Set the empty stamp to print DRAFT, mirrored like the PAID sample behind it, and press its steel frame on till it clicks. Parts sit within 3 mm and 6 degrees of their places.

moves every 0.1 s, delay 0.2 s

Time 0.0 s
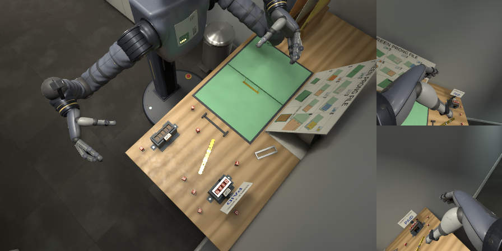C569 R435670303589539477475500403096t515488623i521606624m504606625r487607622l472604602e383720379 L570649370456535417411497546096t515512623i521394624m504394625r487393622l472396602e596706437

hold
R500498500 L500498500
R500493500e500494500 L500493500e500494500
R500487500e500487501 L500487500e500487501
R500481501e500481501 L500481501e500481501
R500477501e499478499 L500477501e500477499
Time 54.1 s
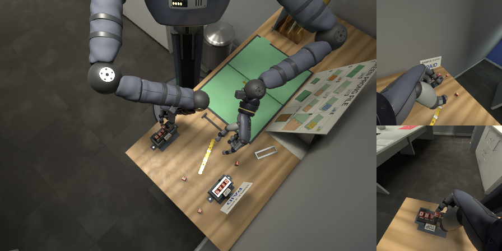C569 R474720334469582452434518573004t515532624i516556625m506545563r490542556l478541551e439641342 L529697307428562468459500591022t515479624i515427626m506457574r490460566l479461560e619654388

hold
hold
R501501500
R502502500
R501502500500501500500
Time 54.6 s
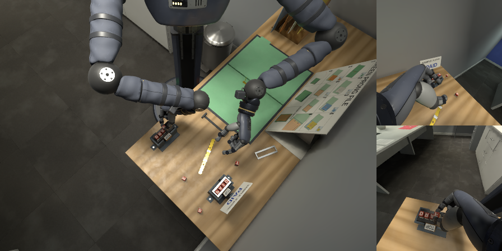C569 R474720334469582452434518573004t515532624i516556625m506545563r490542556l478541551e439642342 L529697307428562468459500591022t515479624i515427626m506457574r490460566l479461560e619654388

R500503500
R499503500
R497502500
R496501500
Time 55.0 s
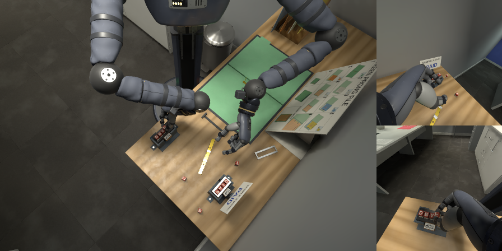C569 R474721334469582452435518574004t515532624i516556625m506545563r490542556l478541551e440642342 L529697307428562468459500591022t515479624i515427626m506457574r490460566l479461560e619654388

R498502501
R501503501499500503500
R503504501499500509500
R505505500499500513500
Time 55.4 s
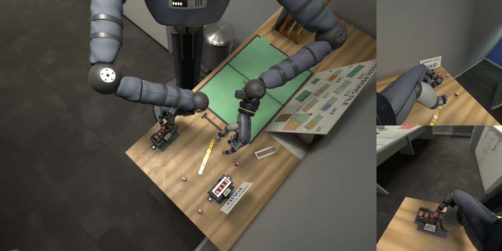C569 R473722334469582452435518574004t515532624i516556625m506545563r490542556l478541551e439643342 L529697307428562468459500591022t515479624i515427626m506457574r490460566l479461560e619654388

R506506500499500515500
R506506500499500517500e531520513
R504504501499500513500e521519512
R502502501t503515496i502487495r500501499e508511507
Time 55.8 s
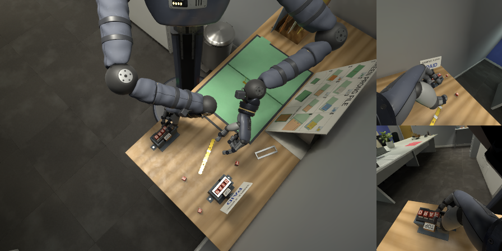C569 R475724334453574451433506574004t515532624i516556625m506545563r490542556l478541551e450647344 L529697307428562468459500591022t515479624i515427626m506457574r490460566l479461560e619654388

Re500503502
hold
Rt502514496
Rt501507498i501494498 L508506497502506495500
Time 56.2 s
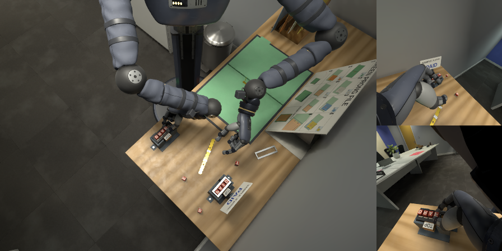C569 R475724335447569451432501574004t516532624i516556626m506545563r490543556l478541551e455652347 L529697307428562468459500591022t515479624i515427626m506457574r490460566l479461560e619654388

Rt500499500i500501500 L520515491505514487500
R500500500501500499500t500498500i500501500 L530520486506520481500
Rt500497500i500502500 L533521484505522479500
R499499500t500497500i499503500 L532522485504522479500
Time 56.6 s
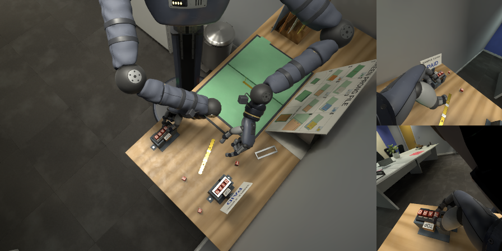C569 R475724335448569451432501574006t516531624i516558626m506545563r490543556l478541551e455652347 L535702305433572480472500596022t515479624i515427626m506457574r490460566l479461560e621649386

R499498500t500492500i499512500m500499503r500498502l500499502 L529524486502522478500e490458466
R501491501t499491500i499514500m500500504r500499504l501497503e501492496 L524528489500521478500
R503480503499500501500t500495500i500510500m500499508r500497505l501498505e504481492 L517532492499520478500
R498472499499503501500t500498500r500499506e498474489 L508533496498517482500
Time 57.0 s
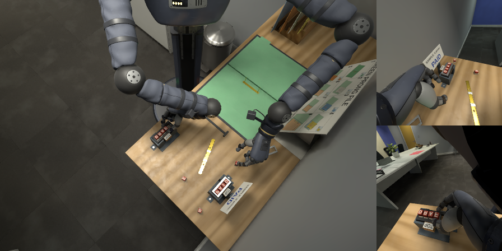C569 R475724335448570451432501574015t516525624i515565626m506544564r490542557l478541552e454652347 L548713299456590501504501600022t515479624i515427626m506457574r490460566l479461560e620632374

R487468491500507500500m500501504e487471487 L501530499498512488500
R473473481501509500500m500500502r500500504l500500502e479468486 L498522502499506494500
R463482472501509500500m500500502r500500502e474473489
R458489467501509500500m500500502r500500502l500500502 L499501500500500499500
